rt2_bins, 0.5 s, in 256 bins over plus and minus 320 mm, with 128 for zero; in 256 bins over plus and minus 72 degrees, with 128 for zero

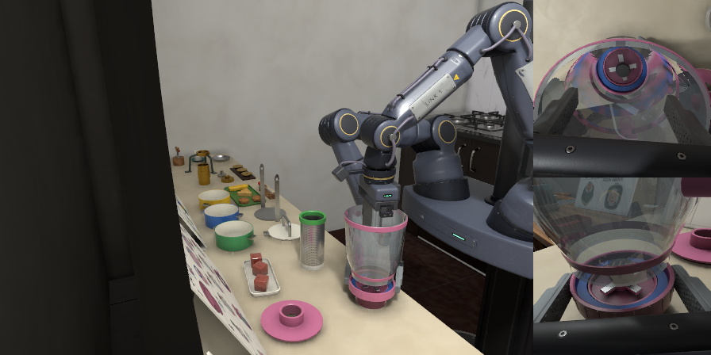R 453 87 44, 62 77 -14, 78 -63 0, 103. L 458 93 178, 0 1 -100, -24 -97 -1, 93. Base. Camera 937 769 572, -30 -90 -31, -94 33 -3

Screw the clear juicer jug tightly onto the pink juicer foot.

0 128 128 128 128 128 128 35 128 128 128 128 128 129 32 128 128 128
